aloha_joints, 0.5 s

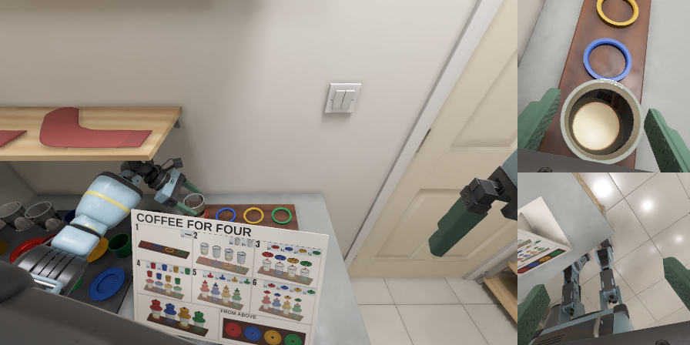R joints 129 50 -78 128 -58 104 -88, 300 -198 414, 0 0 -100, -14 -99 0, 110. L joints 47 37 -12 69 -102 89 -75, 541 352 89, 18 -64 -75, -96 -27 0, 81. Torso joints 489. Base. Head 15 40. Camera 133 22 622, 74 20 -64, 26 -97 0
[0.821, 0.649, -0.214, 1.207, -1.772, 1.548, -1.310, 0.74, 2.243, 0.870, -1.355, 2.231, -1.013, 1.809, -1.541, 1.00, 0.489, 0.000, 0.000, 0.000, 0.262, 0.698]

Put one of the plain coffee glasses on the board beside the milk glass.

[0.828, 0.668, -0.209, 1.249, -1.756, 1.571, -1.271, 0.75, 2.243, 0.871, -1.354, 2.231, -1.012, 1.809, -1.540, 1.00, 0.489, 0.000, 0.000, 0.000, 0.259, 0.698]
